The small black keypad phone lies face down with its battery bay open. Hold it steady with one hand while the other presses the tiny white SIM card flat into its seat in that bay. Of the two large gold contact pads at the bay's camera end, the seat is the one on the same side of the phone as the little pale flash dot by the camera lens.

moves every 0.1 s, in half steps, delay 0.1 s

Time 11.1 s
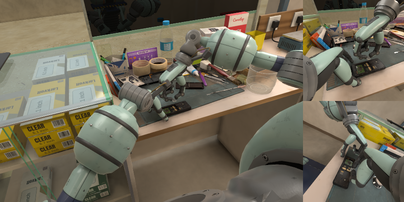C535 R512603394507598482405501470001t517534606i518557608m506544567r490541559e599566368 L500608384545587518537501407041t515492624i515414625m506457574r490459566e449595283

hold
hold
L501500498t500497500i500505501
L501498498t500493500i500509501
Lt500490500i500512500
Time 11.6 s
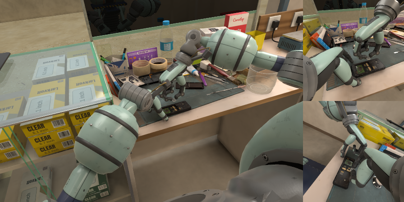C535 R512603394507598482404501471001t517534606i518557608m506544567r490541559e599566368 L500608384545587518537501407040t515490624i515415625m506457574r490459566e449595283

R503498497 Lt500501500i500501500
Lt500495499i500505499m500500499r500500499
Lt501491499i501509499m500500497r500500497
Lt501487499i501511499
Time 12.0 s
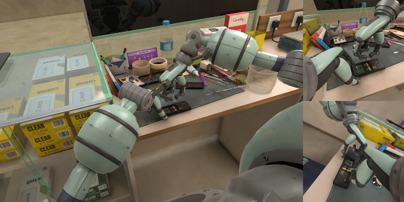C535 R512603394507598482404501471001t517534606i518557608m506544567r490541559e599566368 L500607384545587518536500407030t515485624i515422625m506456574r490459566e449594283

Li501510499m500500497r500500497
R502500494 Lt500489499i501512499m500500497r500500497
R499506489 Lt500489498i501512498m500500497
R497512482 Lm500500497r500500497
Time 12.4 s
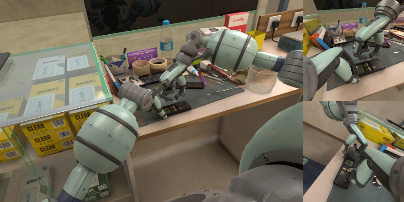C535 R512603393507598482404501471001t517534606i518557608m506544567r490541559e599566368 L500607384545587518536500407027t516482624i516425625m506456570r490459561e449594283

R499516485500502500500 Lt499493499i500506499m500500497r500500497
R499518489
R502516494 Lt499494499m500499498r499499499
R501512496
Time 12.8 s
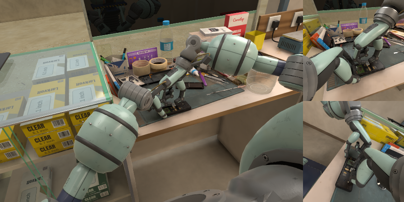C535 R511606391507598482404501471001t517534606i518557608m506544567r490541559e600569367 L500607384545587518536500407026t515482624i516425625m506456567r490459559e449594283

Lm500500501r500499501
hold
hold
Rt500501500i501499499
Rt500500499i500499500
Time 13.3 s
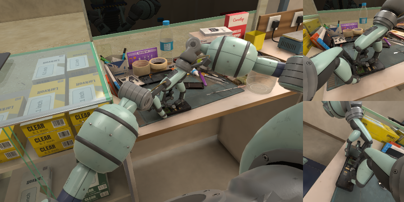C535 R511608391507598481404501471001t518534606i518557608m506544567r490541559e600569366 L500607384545587518536500407027t515482624i516425625m506456567r490458559e449594283

Rt500499500i500501500
hold
Rt500498500i500502500
Rt500497500i499504500m500500502r500500502
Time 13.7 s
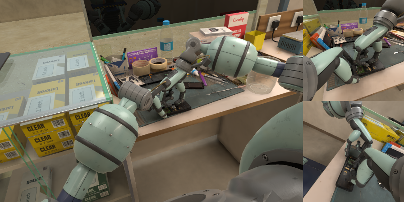C535 R511608391507598481404501471002t518534606i518558608m506544567r490541559e600569366 L500607384545587518536500407027t515482624i516425625m506456567r490458559e449594283

hold
Rt500500501m500499504r500499504
Ri500501500m500499504r500499504
hold
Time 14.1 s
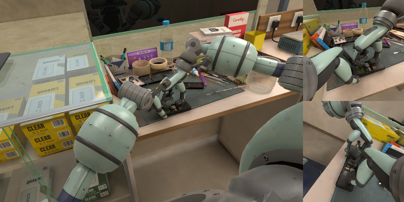C535 R511608391507598481404501471007t517531606i518562608m506544570r490541562e600569366 L500607384545587518536500407027t515482624i516425625m506456567r490458559e449594283

R501496496m500500502
R501488498
R500478500r500500501
R501470503m500500501
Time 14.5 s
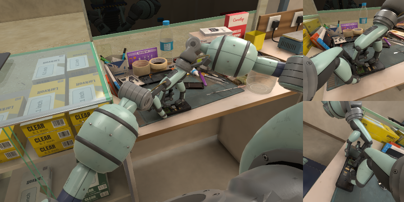C535 R511607391507598481404501471005t518532607i518562608m506543573r490540565e600569367 L500607384545587518536500407027t515482624i516425625m506456567r490458559e449594283

R501472504
R499476508
R498484506
R499492502
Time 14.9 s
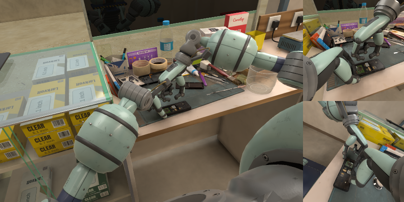C535 R511602393507598481404501471005t518532607i518562608m506543574r490540566e599566367 L500607384545587518536500407027t515482624i516425625m506456567r490458559e449594283

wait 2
R503498497
Rt504502501i500503501m500500502
Rt524513502i498519509m499500514r500499507
Rt541530495i498550508m497529545r499508533
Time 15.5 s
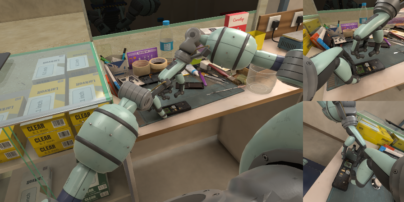C535 R511601393507598481404501471005t518532607i518563608m506543574r490540566e598566368 L500607384545587518536500407027t515482624i516425625m506456567r490458559e449594283

Rt543546482i503570491m497581545r495549554
Rt523553470i507558482m499602516r493593533
Rt499546470i509533482m501579487r494593501
Rt488529481i507517488m501547477r497557481
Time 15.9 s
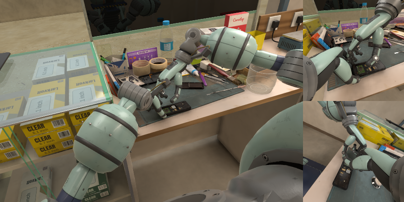C535 R512602394508598482404502472023t568575594i518622613m503603628r486584621e599566368 L499607384545588518537500407027t516483624i514425625m507456567r490458559e449594283

Rt490511493i502503497m500533482 Lt500493500
Rt495494505i496483511m500509496r500495504
Rt494478512i493449521m500460495r502455518
Rt485464512i495429517m501436469r505412499 Lt499494499
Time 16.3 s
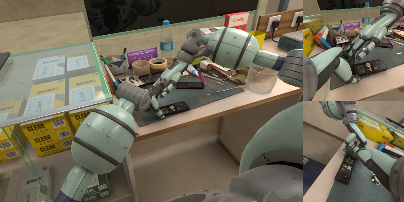C535 R513602395508598482404503472004t556602576i522629610m504613627r483639604e599565368 L498607384544588519539500408027t516482624i514424625m506456567r490458559e449594282

Rt472455502i499435506m503440452r507413462 Lt500495499
Rt473464495i501464498m500467457r506447450 Lt501495499
Rt480476494i500490498m501491475r503485466
Rt492490497i500498500
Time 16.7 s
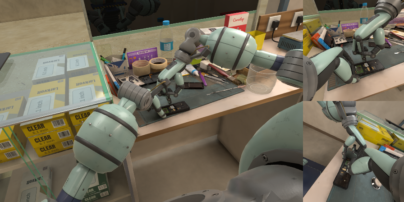C535 R511601393507598482404501471000t532557585i517554626m505545585r490542581e598566368 L499607384545587518537500407026t515481624i515424625m506456567r490458559e449594283

Rt497497499i500496499m501500495r500500494
R504502495t498497498i500495498r500500495
R506510489i500496499
R506514487 Lt502495500
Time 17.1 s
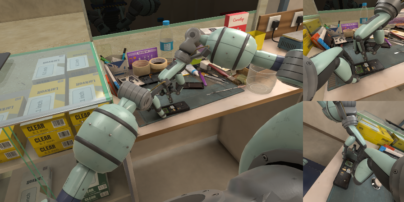C535 R511601393507598481404501471000t523546582i517551626m506544575r490540569e599566368 L499607384545587518537500407026t515481624i515424625m506456567r490458559e449594283

R505516491i500499500
R502514494
R501512496
R501510496
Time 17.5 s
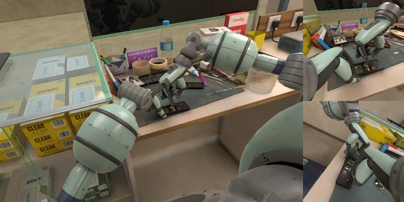C535 R512605392507598481404501471000t521544580i517548625m507544574r490540566e600568367 L499607384545587518537500407026t516481624i515424625m506456567r490458559e449594283

R503510497
R505512497i500502501 Lt502495499i500507499
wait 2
Ri499504501 L505504497
hold
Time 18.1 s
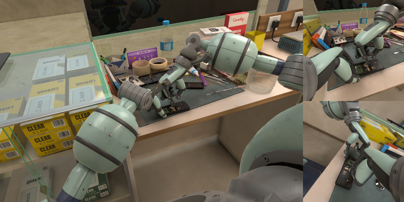C535 R511605392506598482404501471000t521544580i518546624m507544574r490540566e600568367 L499607384545587518537500407026t516480624i515424625m506456567r490458559e449594283

hold
R507496498 Lt501498500i500504500
R508480501 Lt500501500i500501500
R513460504i499505502 Li500499500
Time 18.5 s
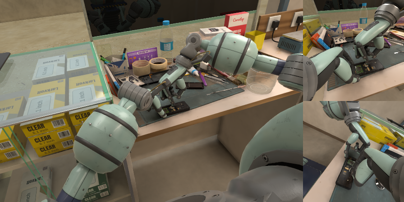C535 R512604392507598482404501471000t521544580i517547624m507544574r490540566e600568367 L500607384545587518537500407026t517481624i514423625m506456567r490458559e449594283

R521442507i499504501e496466511 L503500497
R532434512i500501500e504460514 L500490494t500501500i500499500
R540434519 L497474491
R542440520i500497499 L494458486t500505500i500496500
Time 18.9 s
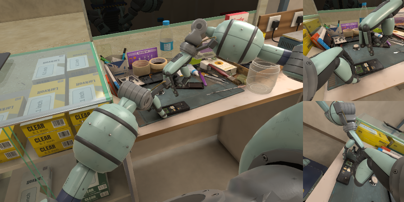C535 R517593395507598482404501471000t521544580i517549625m507544574r490540566e603563369 L500606384545587517536500407029t517482624i514421625m506456567r490458559e449594283

R541450517i500499500 L492446479t499509500i500492500m500500503r500501503
R534464513 L493438468t499512500i501490500m500500505r500501505
R523474507 L496438461m500500506r500501505
R512486502 L499450462i500497500r500501504
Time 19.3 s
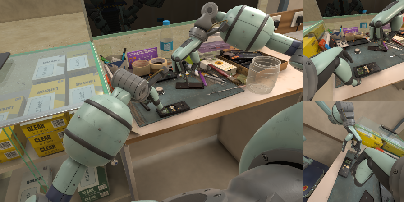C535 R524584399507598482404501471000t521544580i517548625m507544574r490540566e608558371 L498595379545587518537500407043t516492624i515412625m506456571r490459563e446591283

R506496500 L501464471
L503482484m500500501
hold
hold
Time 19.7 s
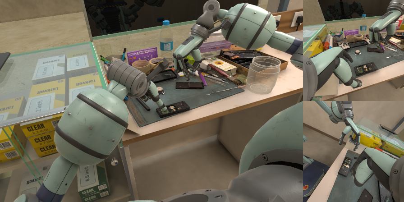C535 R525583399507598481404501471000t521544580i517548625m507544574r490540566e608557371 L498589374545587518537500407047t516495624i515411625m506456574r490460566e443588283

hold
hold
hold
hold
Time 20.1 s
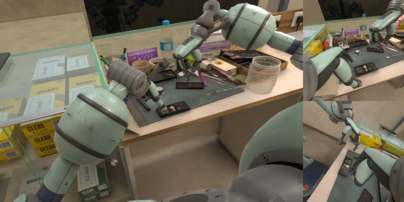C535 R525583399507598481404501471000t521544580i517548625m507544574r490540566e608557371 L498589374545587518536500407047t516495624i515411625m506456574r490460566e443588283

hold
hold
hold
hold
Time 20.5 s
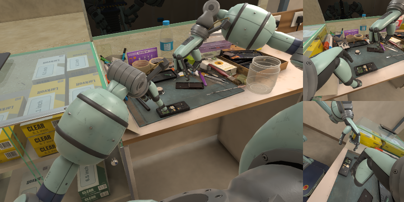C535 R525583399507598481404501471000t521544580i517548625m507544574r490540566e608557371 L498589374545587518536500407047t516495624i515411625m506456574r490460566e443588283

done
